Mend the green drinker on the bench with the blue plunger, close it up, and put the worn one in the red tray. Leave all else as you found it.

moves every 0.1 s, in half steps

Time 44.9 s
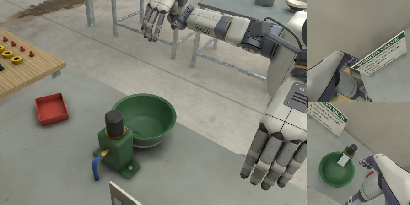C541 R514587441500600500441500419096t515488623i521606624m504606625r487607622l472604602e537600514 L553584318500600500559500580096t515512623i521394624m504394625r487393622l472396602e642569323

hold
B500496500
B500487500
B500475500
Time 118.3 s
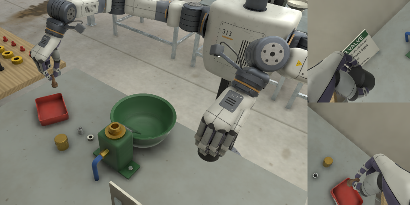C541 R416627430500600500442500418001t515535624i516557625m507544564r490542557l478541552e465593523 L540609345500600500572500569048t515487625i521425625m504424626r487432622l472430610e639577346

R431556554501510502500
R445578545500514500500t501511497i502488496m500500499
R460592532500516500500t501512496i502487495m500500499e501510510
R476600518500516500500r500501499e501510502
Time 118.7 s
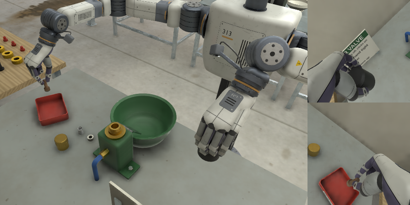C541 R404642439500600500435500424001t515535624i516557626m507545563r490543556l478542551e466595526 L540609345500600500572500569048t515487625i521425625m504424626r487432622l472430610e639577346

R490600508501516502500e499512498
R499598503501514502500t501510497i501491497
R500586500500512500500t501506498i501494498
R500562500500510500500m500499501r500499501l500499501
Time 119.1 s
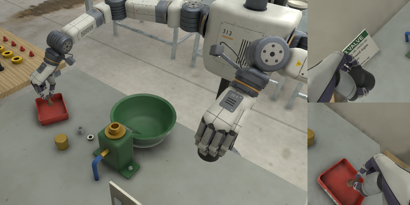C541 R403662440500600500428500431001t515535624i516557626m507545563r490543556l478542551e465598525 L540609345500600500572500569048t515487625i521425625m504424626r487432622l472430610e639577346

R500542500
R500524500m500499502r500499502
R500512500t501505499i501496499m500500501r500500501
R500508500t500501500i500499500m500500499r500500499
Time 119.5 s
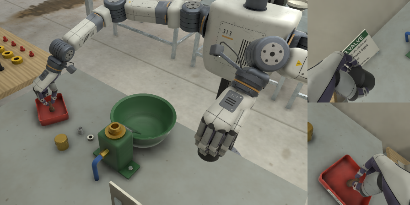C541 R403668440500600500426500433001t515535624i516557626m507544565r490542558l478541552e465600523 L540609345500600500572500569048t515487625i521425625m504424626r487432622l472430610e639577346

Rt500498500i500502500m500501499r500501499l500501499 Lt499474495m502511497r500500501
R500502500t500496500i499503500
Rt500493500i499508500m500500501r500500501l500500501
Rt500492500i499509500m500501503r500498504l500500503 Lt501474495r500499500
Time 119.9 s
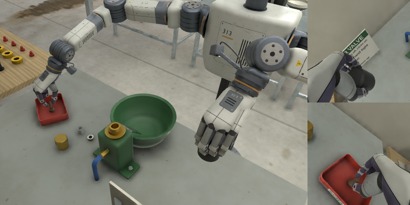C541 R403669440500600500426500433007t515531624i515561626m507545564r490543557l478542551e465600523 L540609345500600500572500569048t513487624i521425625m504424626r487431623l472430610e639577346

Rt500496500i500506500m500499506r500499504l501499504
Rm500499504r500500504l501498506
R500490500m499497505r500500504 Lt502474495m501511497r500503499
R500466500m499499505r500500503l500499502
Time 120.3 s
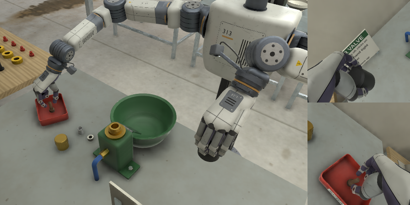C541 R403669440500600500426500433014t515527624i515567626m507544569r490542561l478540557e465600523 L540609345500600500572500569048t513487624i521425625m504423626r487430622l472430610e639577346

R506446498l500500502
R517442494499500498500r500500502 Lt502474495r500501500
R534452489496496495500m500501502
R551476483492486488500r500499501
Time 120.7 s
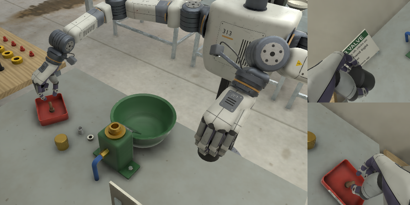C541 R406657439501600499427500432013t515527624i516567626m506543573r490541565l478540559e466598526 L540609345500600500572500569048t514487624i521425625m504423626r487431622l472430610e639577346

R568496478488478483500r500499501
R581504471487476479500
R590506466487476479500
R594508467487476479500
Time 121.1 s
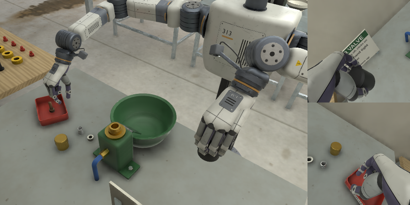C541 R423657433515599492439503421014t515527624i516567626m506544574r490541566l478540559e467598530 L540609345500600500572500569048t514487624i521425625m504424626r487431622l472430610e639577346

R594508467487476479500 Lt503474495i498514497r500499500
R593506468487476479500
R593506468487476479500
R592508466487476479500e496502493 Lr500503499
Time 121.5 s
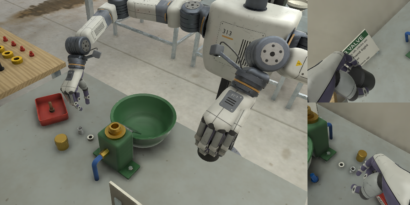C541 R444658427531594487454503411014t515527624i516567626m506544574r490540566l478540559e468599531 L540609345500600500572500569048t515487624i521425625m504424626r487430622l472430610e639577346

R590508466487476479500e494500489
R582506469487478481500
R568508476491482484500 Lr501500500
R548510485492488490500
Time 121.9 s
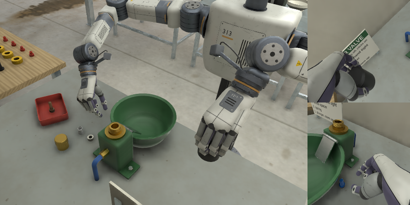C541 R460660421544589486468501405014t515527624i516567626m506544574r490540566l478540559e467600528 L540609345500600500572500569048t515487625i521425625m504424625r487432622l472430610e639577346

R527510491496494495500
R511506496
hold
hold
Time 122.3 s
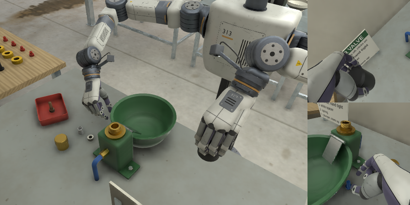C541 R465661419548587486472500404014t515527624i516567626m506544574r490540566l478540559e467600527 L540609345500600500572500569048t515487625i521425625m504424625r488432622l472430610e639577346

R512520498
R523540494t500501500i500498499
R527544493t500505499i500494498m500500499l501500500
R521534493t500505500i500495500m501500500
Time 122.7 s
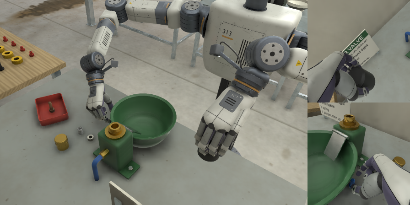C541 R469667419548587486472500404011t515528624i516565625m506544574r490540566l478540559e466602526 L540609345500600500572500569048t515487625i521425625m504424625r488432622l472430610e639577346

R513522496m501500500
R508512499t500503501i500498501m500500501
Rt499503500i500495500m499500500
R500502500t499504500i500494500
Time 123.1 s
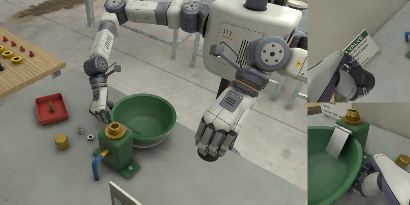C541 R471670418548587486472500404005t515532625i516561626m507544574r490540566l479540559e466603525 L540609345500600500572500569048t515487625i521425625m504424625r488432622l472430610e639577346

Rt500505500i501494500
Rt500501500i500498500
Rt501506498i501494498m500500499
Rt501511496i502489495m500500497r500500497l500500497
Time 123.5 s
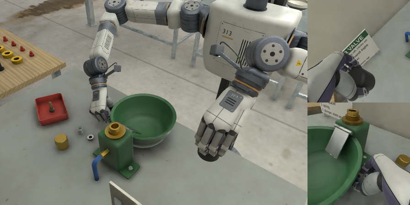C541 R471670418548587486472500404002t515534625i516558626m506544574r490540566l479540559e466603525 L540609345500600500572500569048t515487625i521425625m504424625r488432622l472430610e639577346

R498496501t502515495i503486494
R489478504m500500497
R477456507t502515495i502486495m500500497r500500497l501500498
R464436512500502500500m500500497l501501498
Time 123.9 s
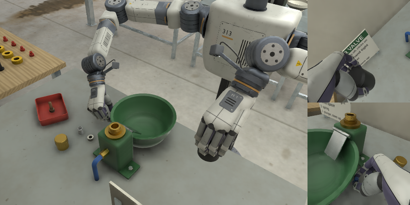C541 R469666419548587486471500404000t515535624i517556625m506544570r490540562l479540556e466602526 L540609345500600500572500569048t515487625i521425625m504424625r488432622l472430610e639577346

R458424514m500500497r500500497l501501498
R452416515500502500500m500500497r500500497l500500498
R454412515500502500500
R453408511500504500500m500500497r500501497l500500498
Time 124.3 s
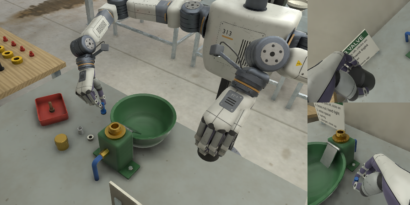C541 R459649422547587485470500405000t515535624i516557625m506544567r490540559l479540554e468599530 L540609345500600500572500569048t515487625i521425625m504424625r488432622l472430610e639577346

R457408503500504500500
R472410486500504500500m500500497l500501498e490484482
R490414463500504500500e485482467
R516434438m500501498r499501499e480484452 Le500500500
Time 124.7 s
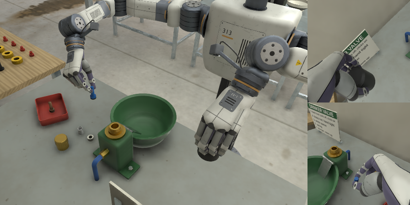C541 R453632420547587483467500406000t515535624i516557625m506544564r491541557l479541552e466595527 L540609345500600500572500569048t515487625i521425625m504424625r488432622l472430610e639576346

R538460422500502500500
R552478414500502500500
R556488414500504500500 Lt500474495i499514497r499500500
R560492413
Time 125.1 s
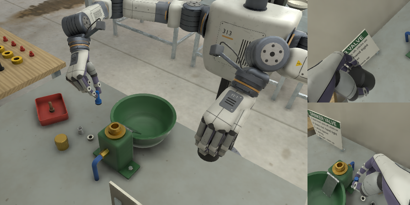C541 R463624402547587483465500406001t515535624i516557625m506545563r490542556l478541551e462594514 L540609345500600500572500569048t515487625i521425625m504424625r488432622l472430610e639576346

R559494418e488490430
R554494421500502500500e491484434
R545498433 Lr501502499
R531510454497502499500
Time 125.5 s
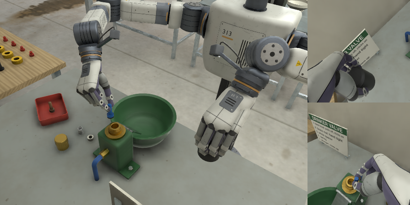C541 R475623386546587483464501407001t515535624i516557625m506545563r490542556l478541551e460591499 L540609345500600500572500569048t514487624i521425625m504424625r487432622l472430610e638577346

R517522475 Lr500501500
R508518491
hold
hold
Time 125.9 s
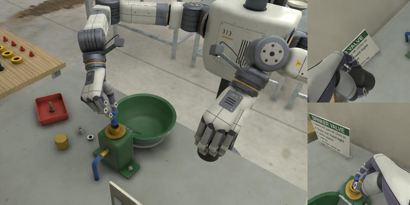C541 R477626382547586482464500407001t515535624i516557625m506545563r490542556l478541551e460592497 L540609345500600500572500569048t514487624i521425625m504424625r487432622l472430610e638577346

hold
R500500500t504514495r500501499l500501499
R499504498
R499508498
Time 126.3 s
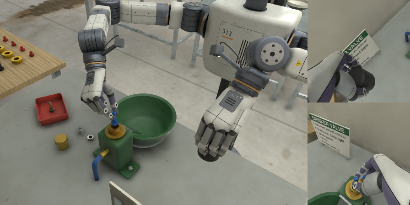C541 R477626382547586481464500407001t516535624i516557625m506545563r490543556l478542551e460593497 L540609345500600500572500569048t514487624i521425625m504424625r487432622l472430610e639577346

R499510498
R500510500
R500510500
R500510500
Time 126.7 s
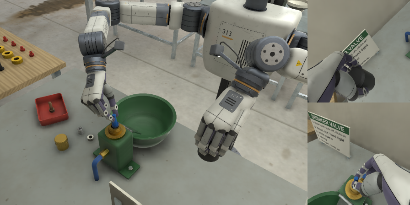C541 R477628382547586481464500407000t516535624i516557626m506545563r490543555l478542550e460593497 L540609345500600500572500569048t514487624i521425625m504424625r487432622l472430610e639577346

R500510500
R500510500t501514496
R500510500
R500510500
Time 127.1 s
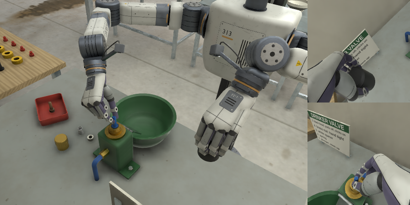C541 R477630382547586482464500407001t516535624i516557626m506545563r490543555l478542550e460594497 L540609345500600500572500569048t514487624i521425625m504424625r487432622l472430610e639577346

R501510502
R500510500
R500510500
R500510500
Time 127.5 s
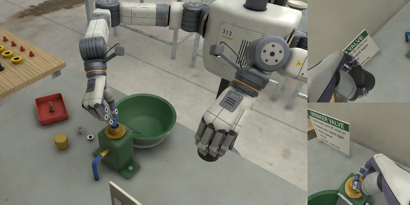C541 R477632382547586481464500407001t516535624i516557626m506545563r490543555l478542550e460595497 L540609345500600500572500569048t514487624i521425625m504424625r487432622l472430610e639577346

R500510500
R500508500
hold
hold
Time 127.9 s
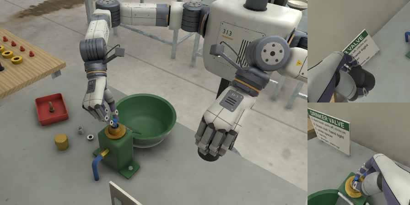C541 R477633382547586481464500407001t516535624i516557626m506545563r490543555l478542550e460595497 L540609345500600500572500569048t514487624i521425625m504424625r487432622l472430610e639577346

Lt502474495r501500500
hold
R500500500
hold
hold
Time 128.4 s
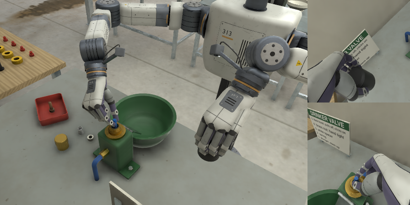C541 R477633382547586481464500407001t516535624i516557626m506545563r490543555l478542550e460595497 L540609345500600500572500569048t515487624i521425625m504424625r488432622l472430610e639577346

hold
R500500500
hold
hold
hold
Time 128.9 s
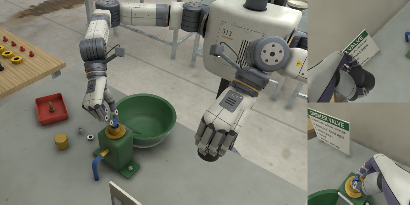C541 R477633382547586481464500407001t516535624i516557626m506545563r490543555l478542550e460595497 L540609345500600500572500569048t515487624i521425625m504424625r488432622l472430610e639577346

Rt501510497i501490497
R500502500t500503499i500497499
R500504500t500499500i500501500
Rt500496500i500503500
Rt500495500i500506500m500500501r500500501
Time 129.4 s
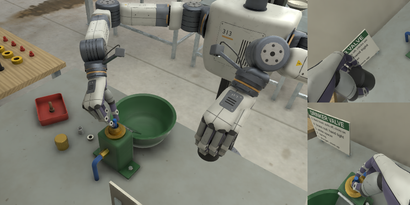C541 R477634382547586482464500407004t516533624i516559626m506545563r490543555l478542550e460596497 L540609345500600500572500569048t515487624i521425625m504424625r488432622l472430610e639577346

Rt500491500i499510500m500500502r500499502l500499501
Rt500494500i499507500m500499507r500498506l500499504
Rt500497500m500499504r500499504l501498507
Rm500499507r500499506l501498506
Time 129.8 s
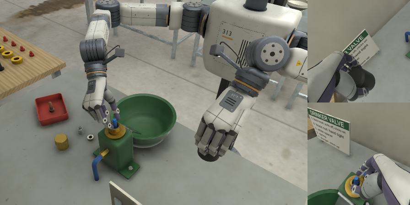C541 R477634382547586482464500407014t516526624i515567626m506544568r490541560l478541554e460596497 L540609345500600500572500569048t515487624i521425625m504424625r488432622l472430610e639577346

Rm500500505r500499505l500499502
Rm500500505r500499505l500500502
Rr500500502
R500492500m500500502r500500501
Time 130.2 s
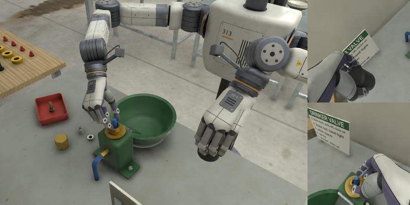C541 R477634382547586482464500407014t516526625i515567626m506544573r490540565l478540558e460596497 L540609345500600500572500569048t515487624i521425625m504424625r488432622l472430610e639577346

R500468500l501500501
R498446501501500502500
R490438508
R478446518504502505500t500497500i500503500l500499501
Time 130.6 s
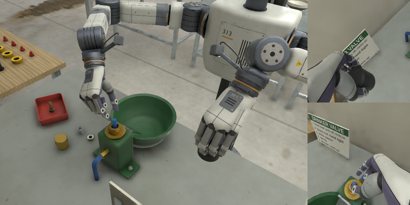C541 R476623383546587482463500407014t516526625i515567626m506543574r490540566l479540559e460593497 L540609345500600500572500569048t515487624i521425625m504424625r488432622l472430610e639577346

R457470535509506514500 Lt503474495r499501500
R440496549514510525500
R429510561516510529500e505482541
R426514562514510529500 Lt501474495r501501499
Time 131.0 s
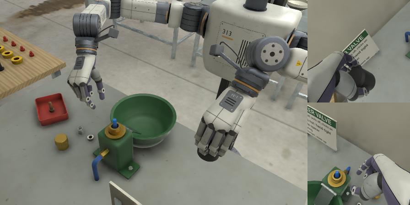C541 R464622392532594487458501409018t515524625i515570626m506544574r490540566l479539560e461589503 L540609345500600500572500569048t516487625i521425625m504424625r487432622l472430610e639577346

R426520562516510530500
R430526556517512532500
R440534549517512532500
R448546542516510529500
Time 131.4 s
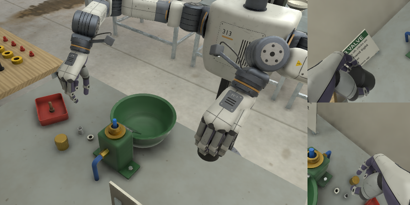C541 R448627404509600495450500413018t515523625i515570626m506544574r490540566l479539560e462589510 L540609345500600500572500569048t516487625i521425625m504424625r488432621l472430610e639577346

R454568538510506518500
R458584533505502509500
R470600524
R483602514e501522508
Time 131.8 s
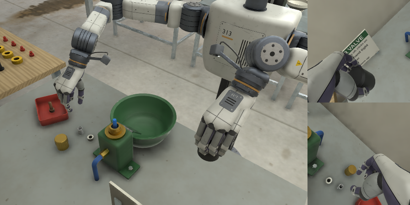C541 R439647411500600500448500414018t515523625i515570626m506544574r490540566l479539560e462594514 L540609345500600500572500569048t516487625i521425625m504424625r488432621l472430610e639577346

R495596504e500518500
R500586500e499514496
R502568499 Lt500474494r499500500
R500546500
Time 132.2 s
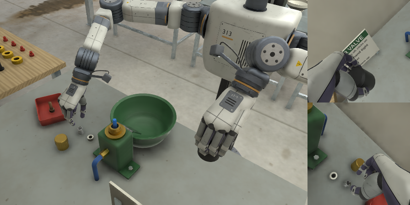C541 R439663411500600500448500414018t515523625i515570626m506544574r490540566l479539560e462597513 L540609345500600500572500569048t516487624i521425625m504424625r487432621l472430610e639577346

R500524500
hold
Lt500474495r501502500
hold
R500504500
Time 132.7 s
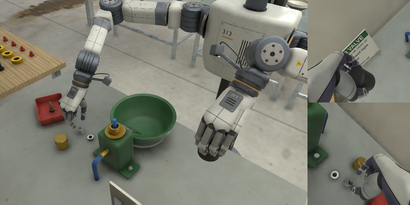C541 R439665412500600500448500414018t515523625i515570626m506544574r490540566l479539560e462598513 L540609345500600500572500569048t515487624i521425625m504424625r487432621l472430610e639577346

R500522500 Lr500500501
R500540500t500502500i500497500
R500544500t500507499i500493499m500500499r500500499l500500499
R500534500t500507500i500493500m499500500r500500501l501500500 Lr500499500
